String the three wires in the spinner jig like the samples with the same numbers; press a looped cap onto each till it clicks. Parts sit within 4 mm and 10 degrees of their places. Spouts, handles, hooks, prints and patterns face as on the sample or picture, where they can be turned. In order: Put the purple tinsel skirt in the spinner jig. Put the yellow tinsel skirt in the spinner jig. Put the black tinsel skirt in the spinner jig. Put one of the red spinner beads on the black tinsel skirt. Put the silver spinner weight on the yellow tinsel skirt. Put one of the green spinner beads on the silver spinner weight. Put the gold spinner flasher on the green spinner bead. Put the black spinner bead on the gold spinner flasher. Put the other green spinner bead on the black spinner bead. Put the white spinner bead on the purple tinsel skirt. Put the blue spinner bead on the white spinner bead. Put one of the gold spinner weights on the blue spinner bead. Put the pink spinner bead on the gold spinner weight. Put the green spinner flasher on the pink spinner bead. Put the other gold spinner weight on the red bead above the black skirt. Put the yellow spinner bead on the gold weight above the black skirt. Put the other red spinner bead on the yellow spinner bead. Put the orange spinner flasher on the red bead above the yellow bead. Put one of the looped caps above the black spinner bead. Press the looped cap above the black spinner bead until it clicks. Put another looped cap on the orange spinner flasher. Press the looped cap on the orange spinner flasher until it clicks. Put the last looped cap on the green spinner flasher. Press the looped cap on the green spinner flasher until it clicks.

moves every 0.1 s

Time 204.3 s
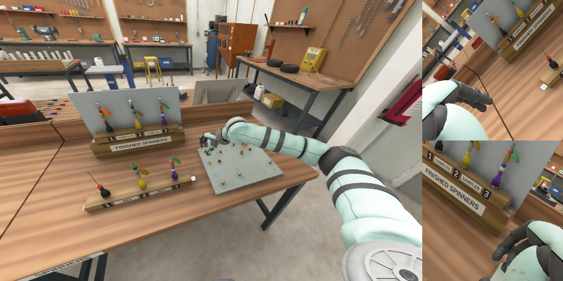C540 R500606361466593489453493588014t514520590i514558591m506537562e593568312 L386558248501600500534500406081t513510603i518411604m503410605e381550163 E480532

R545515523498507501500
R546515524498508501500
R546516524498508501500
R546515523498508501500
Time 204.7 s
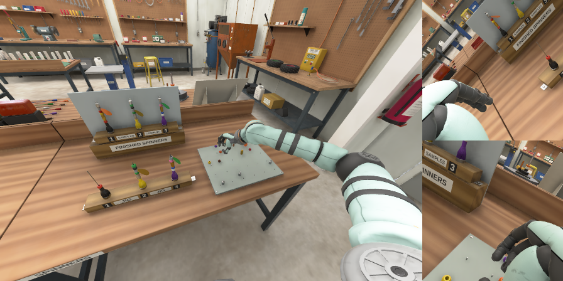C540 R520613372463592490463496593014t514520590i514558591m506537562e601568306 L386558248501600500534500406081t513510603i518411604m503410605e381550163 E480532

R545515523498508501500
R545515524499507501500
R544516523499507501500
R543517522498508500500
